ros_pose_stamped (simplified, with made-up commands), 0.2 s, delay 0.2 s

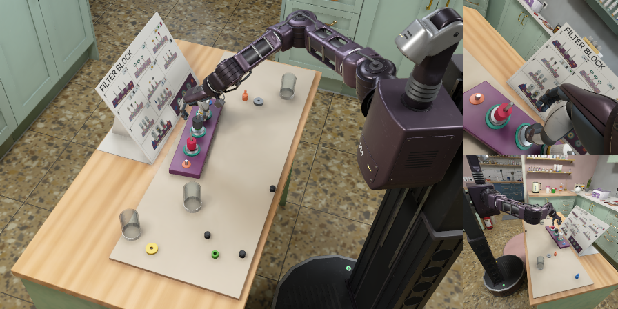R 494 -355 127, 0 0 -100, 94 -34 0, 40, tips 12 13 104, 21 65 105, 5 65 106, -8 34 50, -18 33 45. Base. Camera 562 749 1168, -11 -67 -74, -99 13 4
pose: {position: {x: 0.4944, y: -0.3550, z: 0.1270}, orientation: {x: 0.819, y: 0.574, z: -0.001, w: 0.001}}
gripper: {position: 0.0400}
thumb: {thumb_x: 0.0123, thumb_y: 0.0125, thumb_z: 0.1045}
index: {index_x: 0.0206, index_y: 0.0650, index_z: 0.1052}
middle: {middle_x: 0.0052, middle_y: 0.0653, middle_z: 0.1055}
ring: {ring_x: -0.0083, ring_y: 0.0336, ring_z: 0.0498}
little: {little_x: -0.0179, little_y: 0.0334, little_z: 0.0447}
base: {forward: 0.0000, left: 0.0000, turn_left: 0.000}

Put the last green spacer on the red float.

pose: {position: {x: 0.5223, y: -0.2633, z: 0.1356}, orientation: {x: 0.786, y: 0.619, z: 0.000, w: 0.001}}
gripper: {position: 0.0390}
thumb: {thumb_x: 0.0124, thumb_y: 0.0130, thumb_z: 0.1045}
index: {index_x: 0.0196, index_y: 0.0650, index_z: 0.1052}
middle: {middle_x: 0.0052, middle_y: 0.0657, middle_z: 0.1056}
ring: {ring_x: -0.0085, ring_y: 0.0340, ring_z: 0.0532}
little: {little_x: -0.0184, little_y: 0.0342, little_z: 0.0490}
base: {forward: 0.0001, left: -0.0001, turn_left: 0.000}
